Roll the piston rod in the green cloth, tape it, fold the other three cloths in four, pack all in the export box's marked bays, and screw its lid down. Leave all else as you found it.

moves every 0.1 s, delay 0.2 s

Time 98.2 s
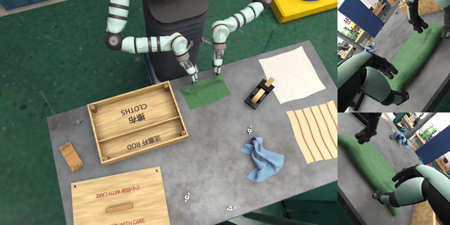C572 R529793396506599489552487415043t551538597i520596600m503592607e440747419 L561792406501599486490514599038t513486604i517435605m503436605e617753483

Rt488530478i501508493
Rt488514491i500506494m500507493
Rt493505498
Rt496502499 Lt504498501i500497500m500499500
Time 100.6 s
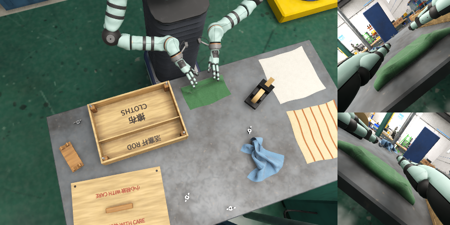C572 R530804401538589474532461414024t547587562i522620581m503629585e432761435 L557804410485589457475539589024t547412562i523380582m504371586e612764500

R500516505496501492500 L496516504492499504500
R500511503497501495500 L498511503495500502500
R500505502 L499505502497500501500
R500501501
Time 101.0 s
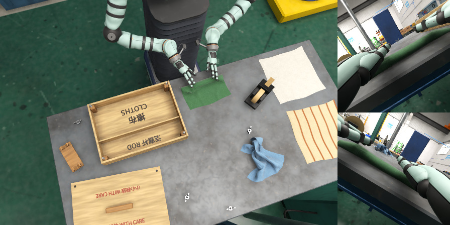C572 R530811403548582468525452416024t547587562i522620581m503629585e432766442 L555811412481582446471548583024t546412562i523380582m504371586e608769506

hold
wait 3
L500499500
L500499499
hold
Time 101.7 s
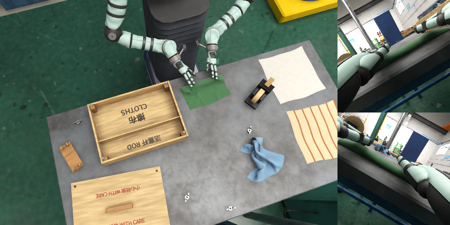C572 R530812403548582468525452416024t547587562i522620581m503629585e432766443 L555812412481582446471548583024t546412562i523380582m504371586e607769506

hold
hold
R500500501 L500500501
R500501501e501499497 L500501502
R499502501 L500502502
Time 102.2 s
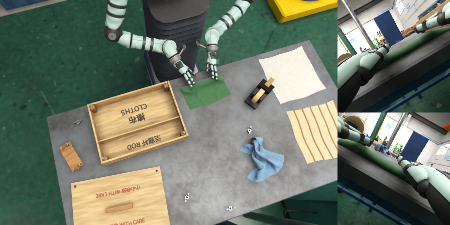C572 R530812403548582468525452416024t547587562i522620581m503629585e432766443 L555812411481582446471548583024t546412562i523380582m504371586e607769506

R499503500 L500503502
R499503501 L499503501
L499501501
R500500501
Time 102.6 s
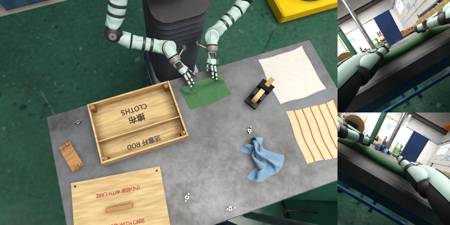C572 R530813403548582468525452416024t547587562i522620581m503629585e432766443 L555813412481582446471548583025t546412562i523380582m504371585e606770507

Rm500499501
Lm500502502
hold
Rm500498502
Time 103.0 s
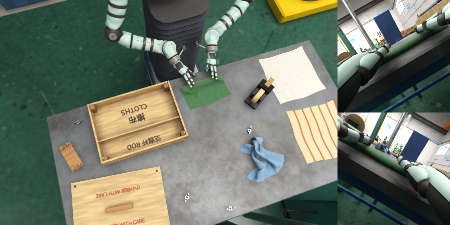C572 R530814403548582468525452416025t547587562i522620581m504630584e433766443 L555814412481582445471548583025t546412562i523380582m504370584e606770507

Rm500498503 L500499501m499503503
hold
R500501501 L500501501
R500503501 L500503501
R500502499500499500500m500497504 L500503500m499503504
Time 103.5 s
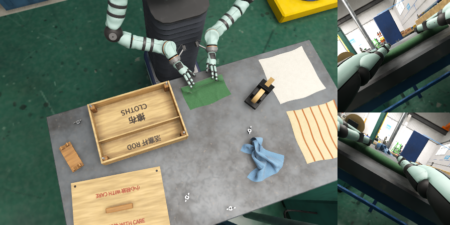C572 R530814403548582467525452416025t547587562i522620581m504630584e433766443 L555814412481582445471548583025t546412562i523380582m504370584e606770507

R501501497m499496505 L501502497e500499495
R502501495m499495506 L502501494m498505506e501498492
R503501492 L503500492m498506507e500498492
R503501491 L503501492i499500501e500498493
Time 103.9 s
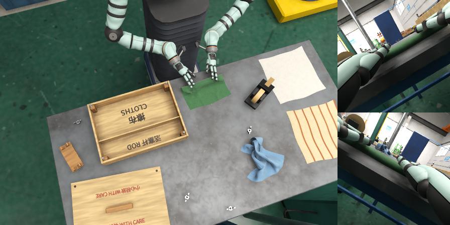C572 R530814402548581467525451417026t547587562i522621581m505631583e433766442 L555815410481581445471549582026t546412562i523379581m505369583e606769505

R503501492m498495506 L503501491m498506507
R503500492 L503500492
R503500492m497494506 L503500492501499501500i500500499m498506507
R502501492 L503501492i500499499
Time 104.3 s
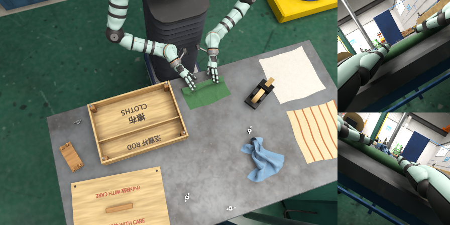C572 R532814398548581467526451417025t547587562i522621581m505630584e435766440 L557815407481581445471549582025t546412562i522379581m504371585e606769502

R502501491 L503501492i500500499
R502501491 L503501491
R502501492m498496504 L503502491i500501501
R502500494m498498503 L502502494m498504504
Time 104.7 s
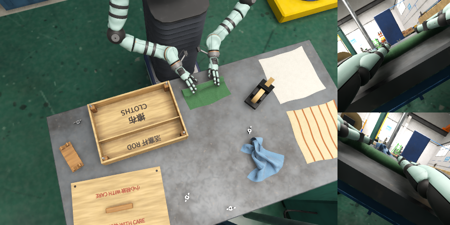C572 R533815394548581467526451417024t547587562i522621581m504627587e437765439 L558814403481581445470549582024t546412562i522379581m504372587e606768500

R501500496m498498502 L501501496
Rm498499501
Rm499499502 Lm498503503
Rm499500501
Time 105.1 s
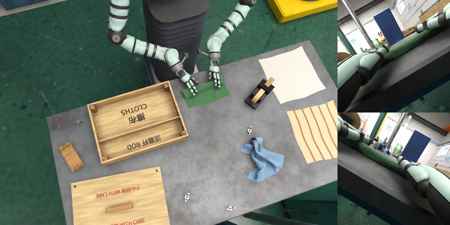C572 R533815392548581467526451417023t547587562i522621581m503627587e438765438 L559815401481581445470549582024t546412562i522379581m503373587e605768499

Rm499499501 Lm498502502
Lm498501502
Rm500496504 Lm499501502
Rm500494506
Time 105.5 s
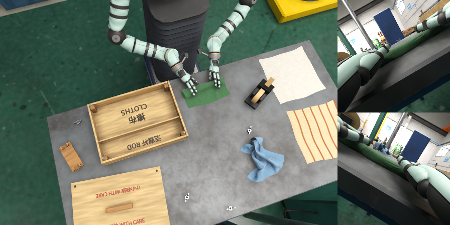C572 R533814392548581467526451417025t547587562i522621581m503630585e438765438 L558815401481581445470549582024t546412562i522380581m503372586e605768498

Rm500497503 Lm499502503
Rm499494506
Rm499498501
Rm499498501
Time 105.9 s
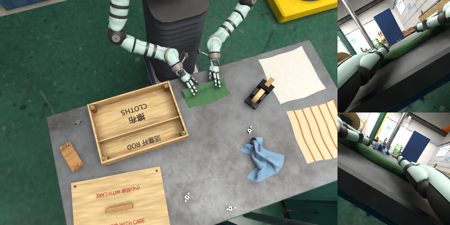C572 R533814392548581467526451417024t547587562i522621581m504628587e438765438 L558814401481581445470549582026t546412562i522380581m503369583e605768499

Rm499498500 Lm499504505
R501503499m499498500 L501502499m499505505
R502503497m499498500e503498496 L501502497
R502501495e504497494 L502502495m499505506
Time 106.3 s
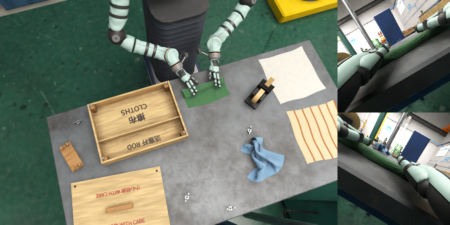C572 R533815392548581467526451417024t547587562i522621581m504627587e438765438 L559814401481581445470549582026t546412562i522380581m504369583e605768498

R502499494m499498501 L502503493m499505505
R502499493 L502503493m499504504
R502499493 L502503493m498505504
R503499493 L502503493m498504503
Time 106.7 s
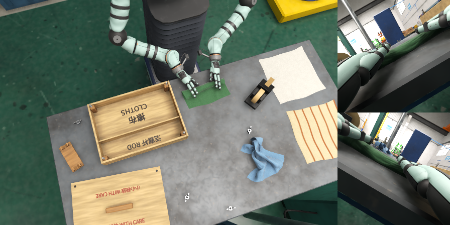C572 R534815389548582468526452416023t547587562i522621581m503626587e439764436 L560814398481581445470549582024t546412562i522380581m504372586e605768496

R503499492m500500501 L502503493m498503502e501497491
R502499492 L502503493m499503501e501496491
R502499493 L502503493m499502500e499498493
R502499493m500500502 L502503493m499502499e498498494
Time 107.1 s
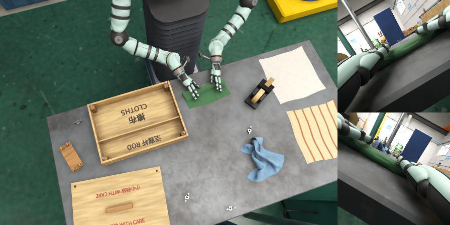C572 R536815386548582468526452416023t547587562i522621581m503626587e441763434 L561814395481581445470549582024t546412562i522380581m503373588e605766493

R502499493 L503501493m500499497e499498494
R502500493 L503500493m500501499e498498494
R502500494m499501500 L503499493
R502501494m499501499 L502499491m500500501
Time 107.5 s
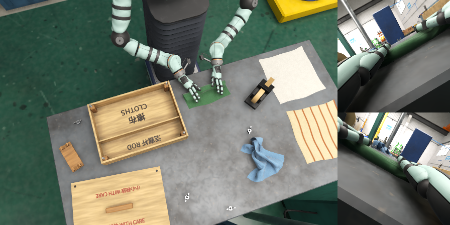C572 R536815383548582468526452416024t547587562i522621581m504627587e443762432 L562815392481582446470548582023t546412562i522380581m503374586e605766491

R502501494m499501499 L502501492m500498500
L501501496m501498500
hold
R500501500500500499500m500501499
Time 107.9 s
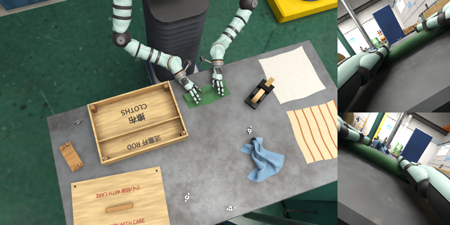C572 R537815381548582468526452416025t547587562i522621581m503629586e444762432 L562815390481582446470547583023t546412562i522380581m503373587e604765489

Lm500499500
R500501501m500499501
Lm500498499
hold
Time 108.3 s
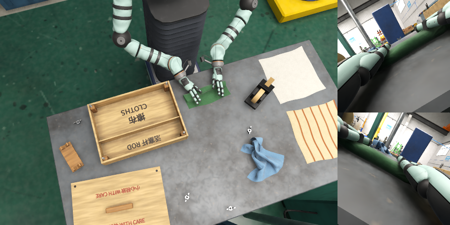C572 R537815381548582468526452416025t547587562i522621581m504631584e444762432 L562815390481582446470547583024t546412562i522380581m504371586e604765489

R500498501 L500498501
R499495502m499499501 L499495502
R498491505 L498491504
R498488508 L497488508
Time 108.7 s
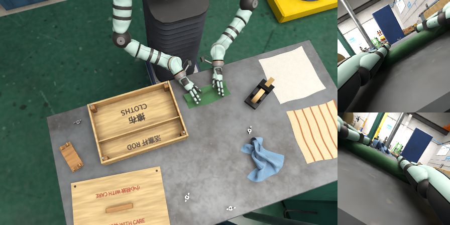C572 R537814381548582468526452416025t547587562i522621581m504629586e444762432 L562814390481582446470548583025t546412562i522380581m504370585e605765489

R497490511m500500499 L497489512m500501500
R496494513e493500502 L496493515
R495496514e493500502 L495496516
R495497514 L495498515
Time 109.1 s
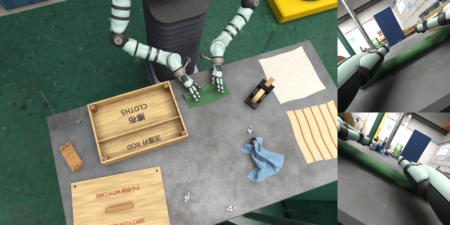C572 R536811385548581468525452416024t547587562i522621581m503628586e440762433 L561811394481582446470548582024t546412562i522380581m504372586e607765493

R496498515m501500500 L495498515
R496499515 L495499515
R496503512 L496503512
R497509508 L498509508e499502503
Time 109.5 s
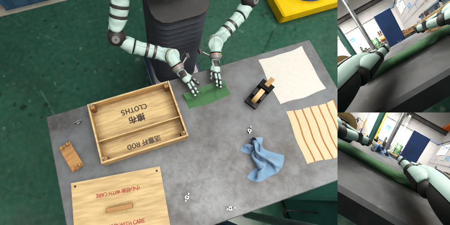C572 R534811392548581468525452416024t547587562i522621581m504628585e437763435 L559811401481582445470548582024t546412562i522380581m504371585e607767498

R499510504 L499510505
R500507502 L500507502
R500503500 L500503500
R501501498 L500501498m499501502
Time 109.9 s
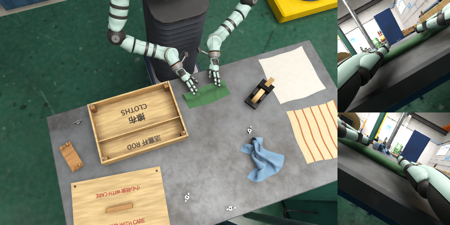C572 R533814393548581468525451416025t547587562i522621581m504629584e437765438 L558814403481581445470548582025t546412562i522379581m504370584e606768499

R502500494m499499502 L501500495
R502500492m499499503 L502500492m499502504
R503500491m498498503 L503500490m499503504
R503499491m498497504e506496492 L503500491m499504505
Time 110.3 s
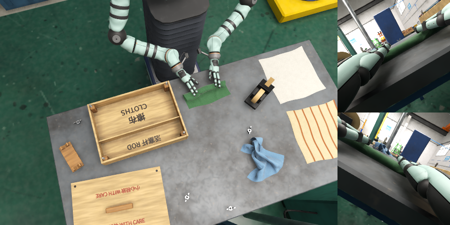C572 R534815391548581467525451416026t547587562i522621581m505631583e438764437 L559815400481581445470549582026t546412562i522379581m504369583e606768498

R503500491m498497503 L503500491
R503500491m498497504 L503500490m499504505
R502500491m498497504 L503501491m498504505
R502499491m498496504 L503501491m498505505
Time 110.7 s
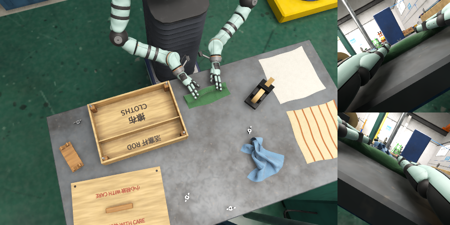C572 R535815387548581467525451417025t547587562i522621581m504630584e441763434 L560814396481581445470549582025t546412562i522379581m504370584e605767495

R503501491m498495505 L503501491
R503501491 L503502490m498505505
R503500491m499498503 L503501490e500495490
R503501490m499499502 L503501491
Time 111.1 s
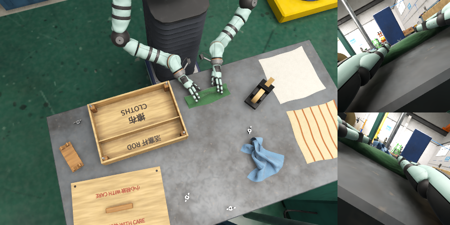C572 R536815383548581467525451417024t547587562i522621581m503627587e443762433 L562815392481581445470549582024t546412562i522379581m504372586e604766492

R503501490 L503501489
R503502491m499499502 L503501490
R503502491 L503501490m499501502
R503502491m499498502 L503501490
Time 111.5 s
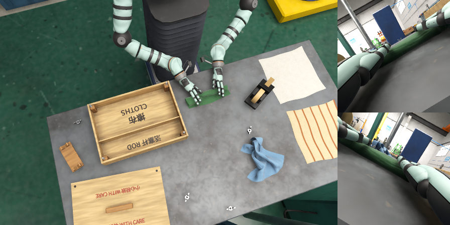C572 R538815379548581467525451417025t547587562i522621581m504630585e446761431 L563815388481582445470548582024t546412562i522379581m503373587e604765488

R503502490m499496504e507496494 L503501490m500501501
R503502490 L503502490
R503503491 L503502490
R503503492 L503502490m500501501
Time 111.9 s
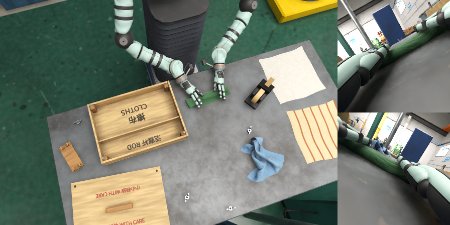C572 R539814374548581467526451417024t547587562i522621581m504628587e448760429 L564815384481582445470548582024t546412562i522379581m503372587e603764485

R502503493m498499500 L502502491m500500501
R502503495m498501498 L501502494
R501503497m498501497 L501502496m500500501
Rm499502497 Lm500501501
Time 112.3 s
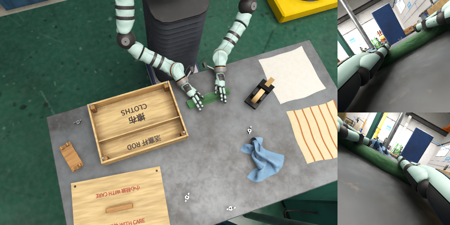C572 R540814371548581467526451417023t547587562i522621581m504627589e451759428 L565815381481582446470548582025t546412562i522379581m504371585e602763482

Rm499502496 Lm500503503
Rm499502496 Lm499503504
Rm499502495 L499502501m499501501
Rm499502495 Lm499500499
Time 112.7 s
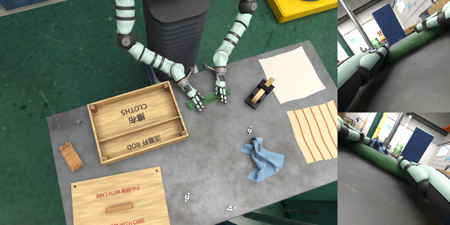C572 R540815371548581467526451417024t547587562i522621581m503629586e451759428 L566815380481582445470548582024t546412562i522379581m504372588e602763482

Rm499503493
R500501500m500500499 Lm500500499
Rm501499503
Rm501497505
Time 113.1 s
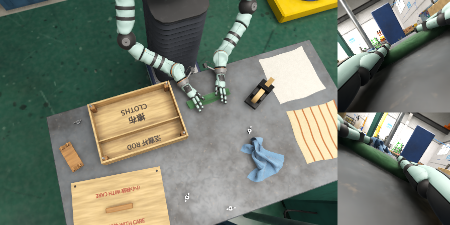C572 R540815371547582468526453416025t547587562i522621581m502631581e451759427 L566815380481582446470548583024t547412562i522379581m503372586e602763482

hold
Lm500499500
Rt499500501 Lt500501501
Rm501500501
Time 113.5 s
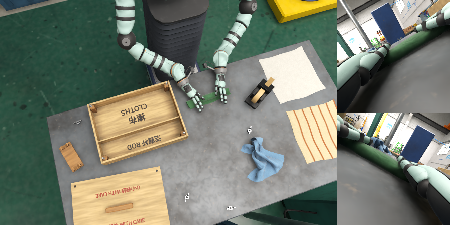C572 R540815371547582469526453416024t547587562i522621581m503628585e451759427 L566815380481582446470547583024t547412562i522379581m504371585e602763482

hold
Rt500499501 Lm499502502
Lm499503502
R500499500 L499500501
R500496501t499500500m499499501 L499496501m500501500
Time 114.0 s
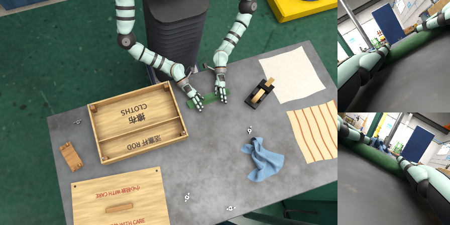C572 R540815371548582468526452416025t547587563i522621581m504629585e451759427 L566815380481582446470548583025t546413563i522379581m504370585e602763482

R499492504t500501500 L499492503
R497488509 L498489508m501500500
R496488513 L496488514m500499500e509498507
R495492516m500501499 L494491517m500499500
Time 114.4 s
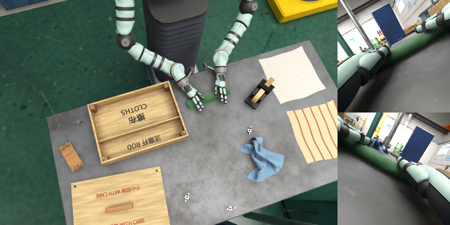C572 R540813372548582468525452416025t547587563i522621581m504628586e448759428 L565813381481582446470548583025t546413563i522379581m503372586e604763484

R494496517 L494495517t500499500
R495497517e491502504 L494497517
R495500515e493502503 L495500515
R497506511 L497507512
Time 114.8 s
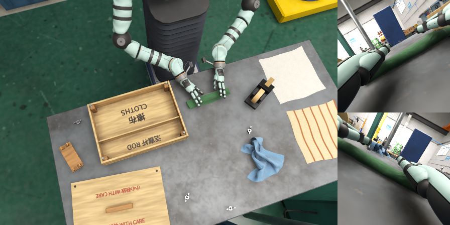C572 R538811378548581468525452416025t547587563i522621581m503629585e443760430 L563810388481582445470548582025t547413563i522379581m504371586e606764488

R498509508 L498510508
R499508505 L498508504
R500505501 L499504501
R500502498 L501502498
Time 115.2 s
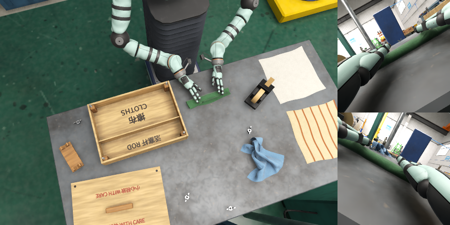C572 R537813383548581468525452416025t547587563i522621581m504630585e443762432 L562814392481582445470548582025t546413563i522379581m504370585e605766491

R501500495m500497503 L502501495m499503503
R503500492m499496504 L502501492m499504504
R503500491m499496504 L503500491m499504505
R503500491 L503500491
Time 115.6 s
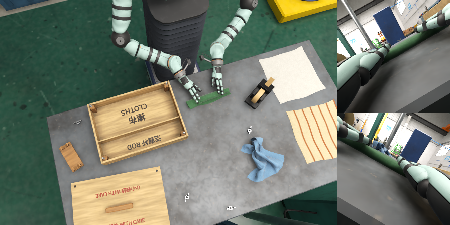C572 R537814381548581467525451416026t547587563i522621581m505630584e444762431 L562814391481581445470549582026t546413563i522379581m505369583e604766490

R503500492m498497503 L503500491m498504505e499495489
R502500492m498498503 L503500491
R502500491m498498503 L503501490m498505505
R503500491 L503501490
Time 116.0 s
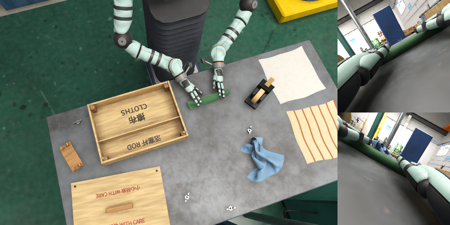C572 R539815377548581467525451416025t547587563i522621581m504629585e447761430 L564814386481581445470549582025t546413563i522379581m504371585e604764486

R503500491m498497504 L503501491
R503500491e508496494 L503501491m498502503
R503501491e508495494 L503500490
R503501491 L503500490
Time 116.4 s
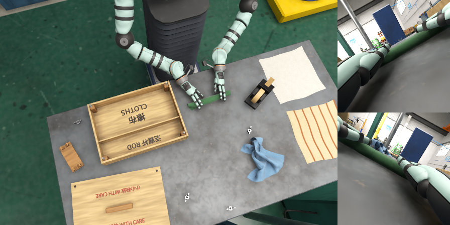C572 R540814372548581467525451417025t547587563i522621581m504630585e450760428 L565815382481581445470549582024t546413563i522379581m504372586e603763483

R503501491 L503501490
R503501491 L502501490
R503501491m499497504 L502501491
R503501491 L503502491m500502503
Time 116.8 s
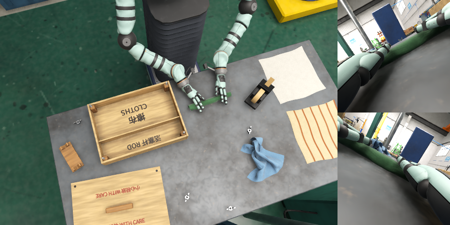C572 R541814369548581467525451417025t547587563i522621581m504629586e453758427 L566814378481581445470549582025t546413563i522379581m503371586e601762480

R502501491 L503501490
R503502491m499499501 L503501490
R503502491 L503502490
R503502491m499498502 L503503490
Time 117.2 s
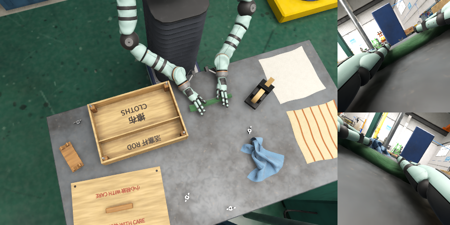C572 R542814365548581467526451417025t547587563i522621581m504628587e456757426 L568814374481581445470549582025t546413563i522379581m504371586e599761477

R503502492m499500500 L502502492m500502502
R502502495m499500500 L501503494
R501502497m499501497 L501503497
Lm499502501
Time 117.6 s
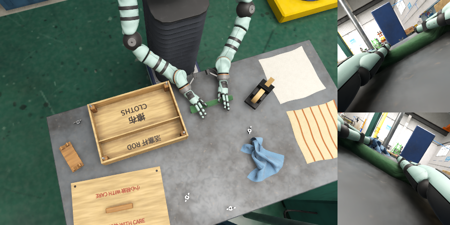C572 R544815361548581467526451417024t547587563i522621581m503627588e459757425 L569814370482582445470549582024t546413563i522379581m504372587e597760474

Rm499501498 Lm499502501
Rm499501497 Lm499502500
Rm500501496
R500497501m500502495 L499501500m499500497
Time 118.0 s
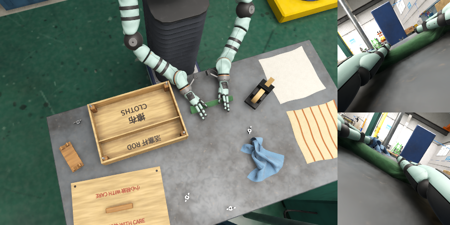C572 R544815360548581467526451416024t547587563i522621581m503628588e460756425 L569814369482582445471548582023t546413563i522379581m504374589e597759474

R499487503m500503494 L499497501m499497495
R499472505m500501498e483489490 L498493502m499498497e507496499
R498459508m500498503e478482485 L495489504e508495500
R495454509500498501500m501498503e476477483 L492488506m500500502
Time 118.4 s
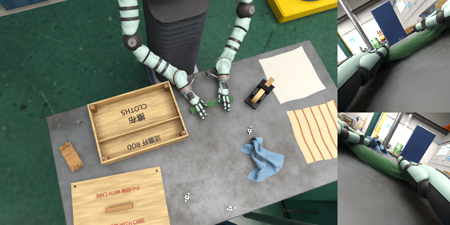C572 R544811361548582468525452416025t547587563i522621581m503630582e455754423 L569814369481582446470548583024t546412562i522379581m503373585e599759474

R493454507500494504500m501498504e477470480 L488492508
R491460506500489508500e479462479 L486496508m501501502
R490468503500486510500m500500501e483457479 L485498507m501499500
R490474501500485511500m500501499e487454480 L485498507
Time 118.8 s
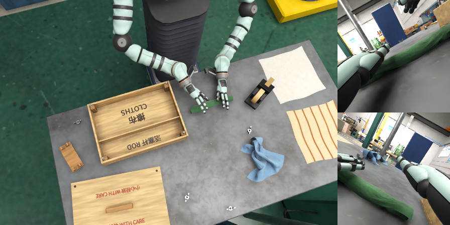C572 R541793364546583470532453418025t547587563i522621581m504628586e445741414 L565811372481582445470548582024t546413563i522379581m503372586e600759475

R490476502500485511500e491452482 L486498507m500499499
R490475502499485511500e494449485 L486497507
R490474502499485511500 L486498508m500499499
R489475502500485511500 L488501508m500500499
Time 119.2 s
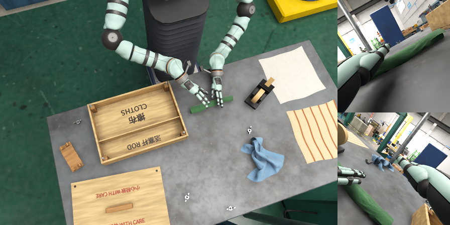C572 R537782365538590479556459428025t547587563i522621581m504629585e440721407 L558811374481582446470548582025t546413563i522379581m504371586e598761476

R489475502500485512500 L492506506
R491477501500487510500 L495509504
R494483500501490507500 L498507503
R497490500500494505500 L500504501
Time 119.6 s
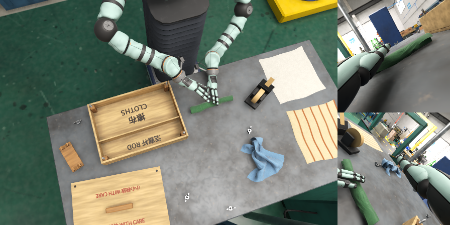C572 R532772366527595484577469444025t547587563i522621581m504629585e441699404 L554813377481582445470548582024t546413563i522379581m504372586e594763477

R499495501500498502500 L501501498m500500501
L502500496m499501503
L503500493
L503500492m498504505
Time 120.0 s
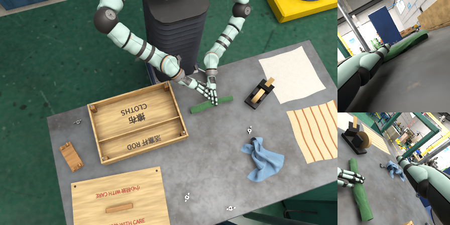C572 R530769366523596486582474449025t547587563i522621581m504629585e443693404 L553814376481581445470548582026t546413563i523379581m505369583e593763477

L503500491m498505507
L503501491m498506507
L504501491
L504501492m498506507
